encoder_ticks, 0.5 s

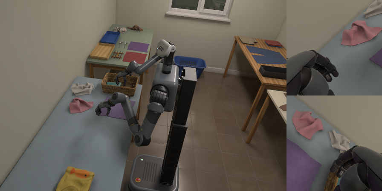R joints -37 96 5 139 33 -45 70, 433 -329 969, -1 -2 -100, 100 -3 -1, 42, tips 17 18 124, 26 76 125, 6 76 125, -15 76 121. L joints 8 27 -43 128 -5 -86 49, 473 77 941, 6 -1 -100, -100 7 -6, 42, tips 17 -18 124, 26 -76 125, 6 -76 125, -15 -76 121. Torso joints 713. Base. Camera 62 1423 2098, 7 -82 -57, -98 -15 9
1628,3145,2106,3635,2423,1538,2841,42,17,18,124,26,76,125,6,76,125,-15,76,121,2144,2352,1553,3501,1996,1067,2604,42,17,-18,124,26,-76,125,6,-76,125,-15,-76,121,713,0,0,2048

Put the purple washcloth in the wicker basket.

1897,3117,1757,3629,2284,1520,2915,42,16,17,124,26,76,125,6,76,125,-16,76,121,2188,2222,1416,3368,1900,1044,2693,42,17,-18,124,27,-76,125,6,-76,124,-16,-76,121,712,0,0,2048
